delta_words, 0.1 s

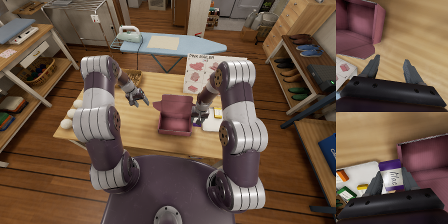R 185 735 406, 1 100 0, -99 1 11, 51. L -165 692 505, 30 95 2, -95 30 2, 65. Base. Camera 845, 0 84 54, 100 0 0

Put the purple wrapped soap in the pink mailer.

R left 69 away 7 tipleft 1 close 6 L right 0 B500500500
